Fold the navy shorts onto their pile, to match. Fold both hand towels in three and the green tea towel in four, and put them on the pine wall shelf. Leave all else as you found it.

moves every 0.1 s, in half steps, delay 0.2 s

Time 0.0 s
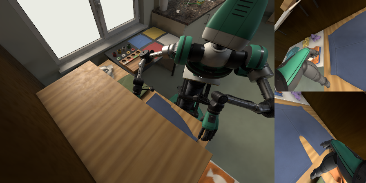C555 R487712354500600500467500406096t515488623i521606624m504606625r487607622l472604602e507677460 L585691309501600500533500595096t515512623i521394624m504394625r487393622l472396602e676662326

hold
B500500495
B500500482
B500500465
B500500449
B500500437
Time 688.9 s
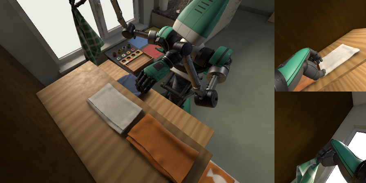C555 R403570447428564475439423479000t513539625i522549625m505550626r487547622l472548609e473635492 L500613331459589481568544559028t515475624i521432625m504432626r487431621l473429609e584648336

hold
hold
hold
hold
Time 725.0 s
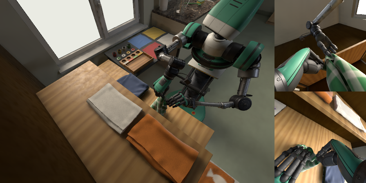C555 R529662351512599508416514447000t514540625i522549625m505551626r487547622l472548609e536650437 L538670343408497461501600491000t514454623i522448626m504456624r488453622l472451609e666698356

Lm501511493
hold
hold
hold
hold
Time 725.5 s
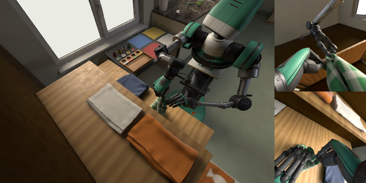C555 R529662351512599508416514447000t514540625i522549625m505551626r487547622l472548609e536650437 L538669343408497461500600491000t514453623i522447626m504454625r488453622l472451609e666698356

hold
Lt507463475
hold
hold
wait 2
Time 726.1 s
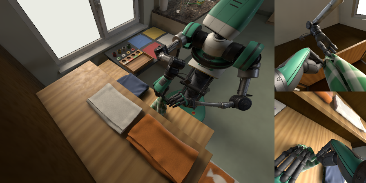C555 R529662351512599508416514447000t514540625i522549625m505551626r487547622l472548609e536650437 L538669343408497461500600491000t514451622i522448626m504452626r488453622l472451609e666698356

hold
L502500501
L507498503
L512498502
L512498502
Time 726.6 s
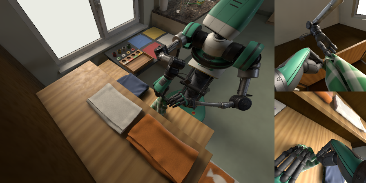C555 R529662351512599508416514447000t514540625i522549625m505551626r487547622l472548609e536650437 L538670343408497461501600491000t514451622i522448626m504452626r488453622l472451609e667698356

L500500500
hold
hold
hold
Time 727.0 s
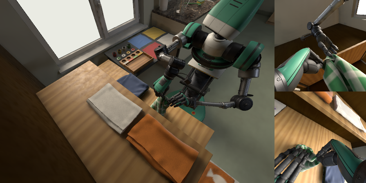C555 R529662351512599508416514447000t514540625i522549625m505551626r487547622l472548609e536650437 L539670343408497461501600491000t514451622i522448626m504452627r488453622l472451609e667698356

L502498501
hold
hold
hold
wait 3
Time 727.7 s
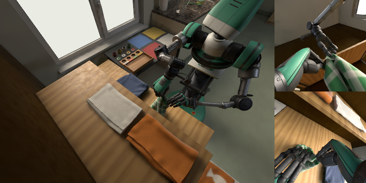C555 R529662351512599508416514447000t514540625i522549625m505551626r487547622l472548609e536650437 L539670343408497461501600491000t514451622i522448626m504452626r488453622l472451609e667698356

hold
L504498501
L508498501
L512500502
L512500502
L510500502
L510498502
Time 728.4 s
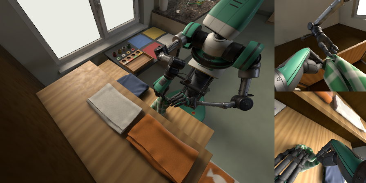C555 R529662351512599508416514447000t514540625i522549625m505551626r487547622l472548609e536650437 L541669344408497461501600491000t514451622i522448626m504452626r488453622l472451609e669698356

L510500502
L510500502
L510500502
L510498502
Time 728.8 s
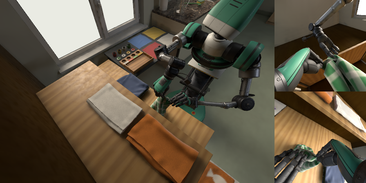C555 R529662351512599508416514447000t514540625i522549625m505551626r487547622l472548609e536650437 L543669344408497461501600491000t514451622i522448626m504452626r488453622l472451609e671698356

L508500501
hold
hold
hold
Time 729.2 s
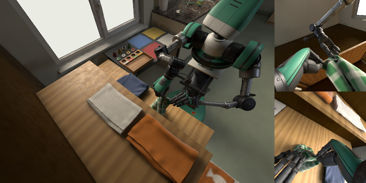C555 R529662351512599508416514447000t514540625i522549625m505551626r487547622l472548609e536650436 L544669344408497461501600491000t514451622i522448626m504452627r488453622l472451609e672698356

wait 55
Lt507465476
hold
hold
hold
hold
hold
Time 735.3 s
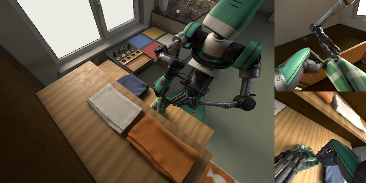C555 R529662351512599508416514447000t514540625i522549625m505551626r487547622l472548609e536650436 L544670344408497461501600491000t514450622i522447627m504453626r488453622l472451609e672698356

Rt507541476i496477488m500488493r500501500l500502500
Rt504522489i498493496m499499497r499509500l499508501
Rt502495499i499512500m499512499r499516501l499518501
Rt501483500i500519500m500518499r500518500l500521500
Rt502480501i500519499m500519500r501511499l501514499
Rm500511500r501509499l501507499
Rt500495500i499504500m500503500l501503499
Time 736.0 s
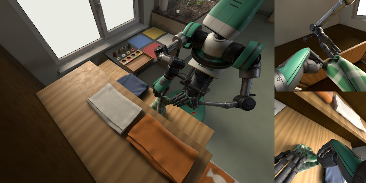C555 R529662351512599508416514448016t515533624i521563625m504564625r487563622l471567610e536650437 L544670344408497460501600491000t514450622i522447627m504453626r488453622l472451609e672698356

hold
hold
Ri500499500l500501500
hold
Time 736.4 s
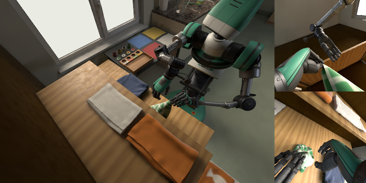C555 R529662351512599508416514448033t515523624i521571625m504570625r488570621l473572609e536650437 L544670344408497461501600491000t514450622i522447627m504453626r488453622l472451609e672698356

hold
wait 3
R496496505
R490494509 L499498502
R483490517
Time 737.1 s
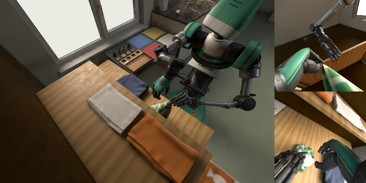C555 R528662351512599508416514447032t515523624i521570625m504570625r488570621l472572609e536650437 L544670344408497461501600491000t514450622i522447627m504453626r488453622l472451609e672698356

R477488521 L497498501
R473486526 L497496501
R473488526
R473490526 L499494502
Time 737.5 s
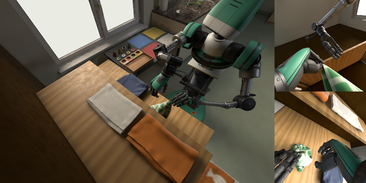C555 R524660355512599508416514448032t515523624i521570625m504570625r488570621l472572609e533649440 L544669344408497461501600491000t514450622i522447627m504453626r488453622l472451609e672698356

R476494525496502500500 L499494502496500499500
R478498526487508500500 L502492501489500494500
R481502529477512498500 L503490499481502489500
R484508532473514498500 L503484499477502487500
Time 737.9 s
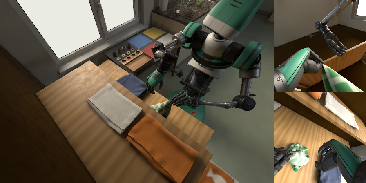C555 R519659360512599504415512449032t515523624i521570625m504570625r488570621l472572609e530651445 L544668345408497461502599488000t514450622i522447627m504453626r488453622l472451609e672697355

R487512536471514498500 L502482501477502487500
R490516537471516498500 L502478501476502489500
R492518538472516496500 L503476499475504486500
R496520539472516496500e489540570 L503472497475504486500
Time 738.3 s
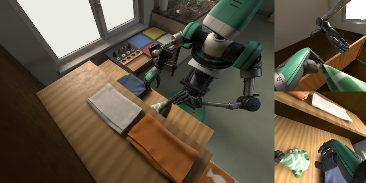C555 R516661366513598482410504456032t515523624i521570625m504570625r488570621l472572609e525660457 L544665344407499462511595472000t514450622i522447627m504453626r488453622l472451609e675693351

R499522538473514498500 L503468499477502487500
R501524537473514498500 L503466499477502487500
R502526535472514496500 L504464500477502487500
R504528534472516496500 L504466500475502486500
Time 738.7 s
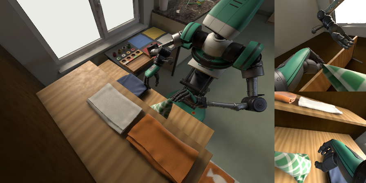C555 R515665372511592462406497466032t515523624i521570625m504570625r488570621l472572609e524669472 L544659344407502464519588456000t514450622i522447627m504453626r488453622l472451609e677686346

R506528530471516498500 L503466499475502486500
R510526525473514498500 L502466501477504487500
R511526521473514498500 L499466502477504487500
R513526518471514498500 L499466502473504486500
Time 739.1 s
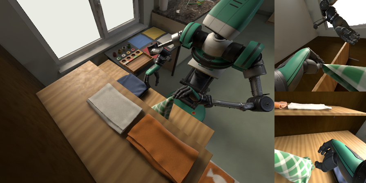C555 R516671378508582443403493477032t515523624i521570625m504570625r488570621l472572609e526676486 L545653344407504465526577442000t514449621i522447627m504452627r488453622l472451609e679678342

R513528516472514496500 L499464502471502485500
R514528514472514496500 L499464502471502485500
R516530515471516498500e523522543 L499464504472504483500t507467477
R517530513471516498500 L499460504472504483500
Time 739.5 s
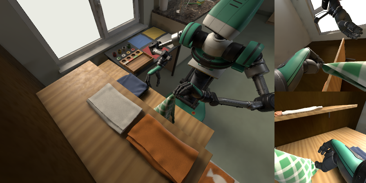C555 R519676381502567426401492490032t515523624i521570625m504570625r488570621l472572609e530682496 L544645344407508465532560426000t514449621i522446627m503451627r488453622l472451609e680666337

R517532511471516498500 L498460506472502483500
R516532508471514498500 L497460507472502483500
R518534509471514498500 L495458507471504485500
R519534507472516496500 L496456505471504485500
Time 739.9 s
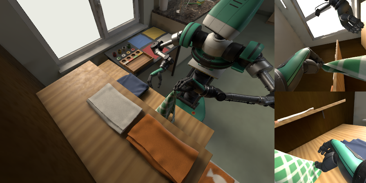C555 R522682382495552415400492501032t515523624i521570625m504570625r488570621l472572609e536687503 L544639345407511465536543417000t514448621i522447627m503451627r488453622l472451609e680646334

R521536506472516496500 L495456507472502483500e492364527
R523536502471516498500 L496454505470502482500e492362540
R521536501473514498500 L496452505470502482500e489368552
R522536500475514499500 L496458505474502484500e487384557
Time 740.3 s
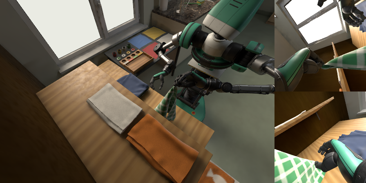C555 R526689383486532406401496514032t515523624i521570625m504570625r488570621l472572609e545696506 L543629346407514465537518409000t513448621i522447627m503451627r488453622l472451609e679620339

R520532499477512498500 L496462505477500487500e486402559
R516522497482510497500 L496470505483500489500e487424553
R511516498487506500500 L497480503488500493500e488446543
R498496499504498501500 L500500496500500500500t508469478
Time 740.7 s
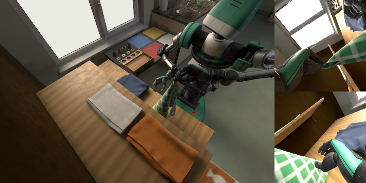C555 R529694383480520404402499521032t515523624i521570625m504570625r488570621l472572609e554703505 L542623347408516464537505407000t513447621i522447627m503449628r488453622l472451609e677602348

hold
hold
hold
hold
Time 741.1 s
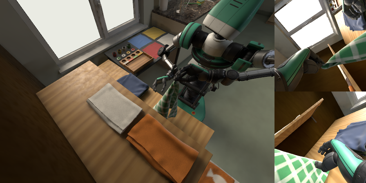C555 R529694383480521404402498520032t515523624i521570625m504570625r488570621l472572609e553703506 L542623346408516464537505407000t513447621i522447627m503450628r488453622l472451609e677602348

hold
hold
hold
hold
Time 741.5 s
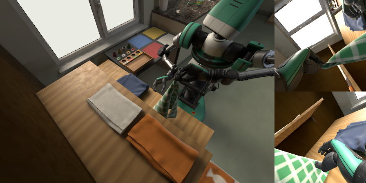C555 R529694383480521404402498520032t515523624i521570625m504570625r488570621l472572609e553703506 L542623346408516464537505407000t513447621i522447627m503450628r488453622l472451609e677602348

hold
hold
hold
R500500500
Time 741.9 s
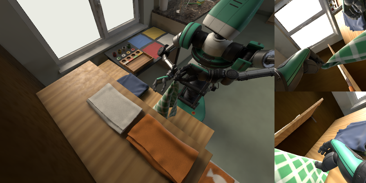C555 R529694383480521404402498520032t515523624i521570625m504570625r488570621l472572609e553703506 L542623346408516464537505407000t513447621i522447627m503450628r488453622l472451609e677602348

hold
hold
hold
hold
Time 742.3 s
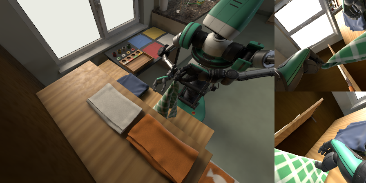C555 R529694383480521404402498520032t515523624i521570625m504570625r488570621l472572609e553703506 L542623346408516464537505407000t513447621i522447627m503450628r488453622l472451609e677602348

hold
hold
L502500501499500502500
L503500499500500504500
L503500499501500509500
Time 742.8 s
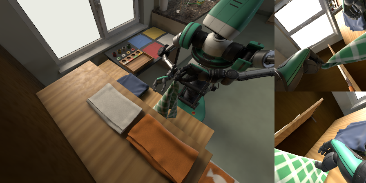C555 R529694383480521404402499520032t515523624i521570625m504570625r488570621l472572609e553703506 L542623346408516464537505407000t513447621i522447627m503450628r488453622l472451609e677602348

L502498501502502511500
L503500499503502514500
L503500499503502516500
L503500499502502518500
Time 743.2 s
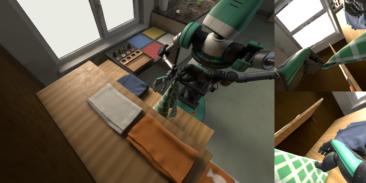C555 R529694383480521404402499520032t515523624i521570625m504570625r488570621l472572609e553703506 L542623346407511464537508407000t513447621i522447627m503450627r488453622l472451609e679609344

L503498499502502518500m502516490
L503500497502502518500
L503500497502502518500
L503500497502502518500
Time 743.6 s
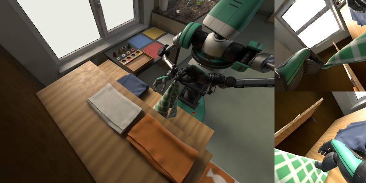C555 R529694383480521404402499520032t515523624i521570625m504570625r488570621l472572609e553703506 L543623346406501465534514407000t513447621i522447627m503449628r488453622l472451609e680620338

L503498499504504517500
L503500499504504517500
L501500498502502518500
L501500498502502518500
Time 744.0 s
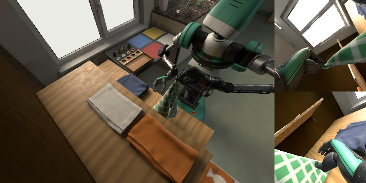C555 R529694383480521404402498520032t515523624i521570625m504570625r488570621l472572609e553703506 L543623345406491467531520407000t513447621i522447627m504450627r488453622l472451609e680629336

L503498499502502518500
L503500499503502516500
L503500497504500517500
L501500498503500516500
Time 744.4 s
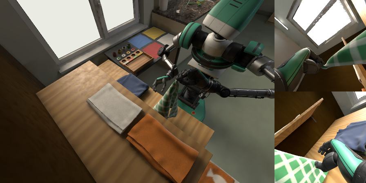C555 R529694383480521404402499520032t515523624i521570625m504570625r488570621l472572609e553703506 L544622345408479468526525407000t513447621i522447627m504449628r488453622l472451609e679636335

L501500498503502514500
L501500498502502511500
L500500500501500509500
L502498501
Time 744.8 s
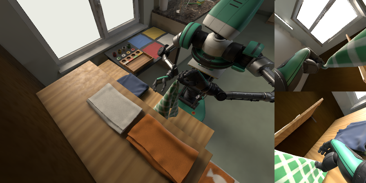C555 R529694383480521404402499520032t515523624i521570625m504570625r488570621l472572609e553703506 L544622345410471468523529407000t513447621i522447627m504449628r488453622l472451609e677640334

hold
hold
hold
hold
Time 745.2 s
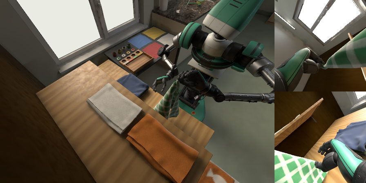C555 R529694383480521404402499520032t515523624i521570625m504570625r488570621l472572609e553703506 L544622345410469468523530407000t513447621i522447627m504449628r488453622l472451609e677641334

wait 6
L500500500504500501500
L500498500507500503500
L500498500512500507500
L502498501517498511500
L502500501521498512500
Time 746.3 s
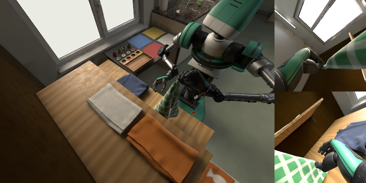C555 R529694383480521404402498520032t515523624i521570625m504570625r488570621l472572609e553703506 L544622344411468466522536409000t513447621i522447627m504449627r488453622l472451609e677642334

L502498501525496514500
L503496499525496514500
L503498499526498512500
L503498499525498514500
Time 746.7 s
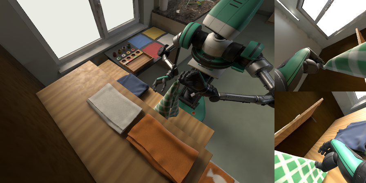C555 R529694383480521404402499520032t515523624i521570625m504570625r488570621l472572609e553703506 L545621344415467459521550416000t513447621i522447627m504449628r488453622l472451609e675649334

L501498498527496514500
L500498500527496514500
L502498501525496514500
L503496499525496514500
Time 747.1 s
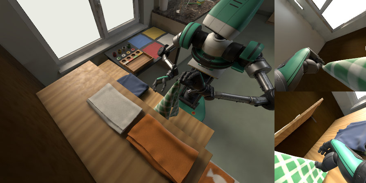C555 R529694383480521404402498520032t515523624i521570625m504570625r488570621l472572609e553703506 L545621344419468452517567427000t513447621i522447627m504450627r488453622l472451609e672654334

L503496499526496512500
L503494499527496508500
L502496501528496504500
L502494501529496502500
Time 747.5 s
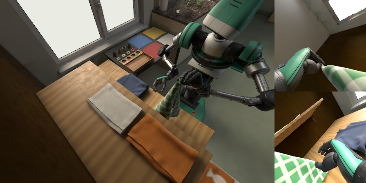C555 R529694383480521404402499520032t515523624i521570625m504570625r488570621l472572609e553703506 L545621343422471444513580441000t513447621i522447627m504450627r488453622l472451609e669658335

L502496501528496500500
L503494499528494500500
L501494498528494500500
L501494498530494500500
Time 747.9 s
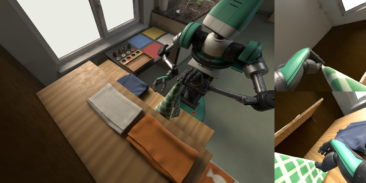C555 R529694383480521404402498520032t515523624i521570625m504570625r488570621l472572609e553703506 L546620342425483437514590459000t513448621i522447627m504450627r488453622l472451609e666660336

L501496498530496500500
L501496496528496500500
L501494498528496500500e480494501
L501494498528494500500
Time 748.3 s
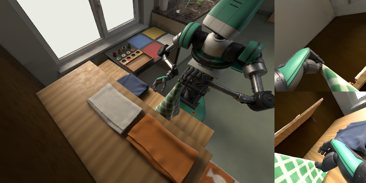C555 R529694383480521404402498520032t515523624i521570625m504570625r488570621l472572609e553703506 L546620341427498432515597480000t513448621i522447627m504450627r488453622l472451609e663662336

L501494498528494500500
L500500500502500501500
hold
L502498501500500500500
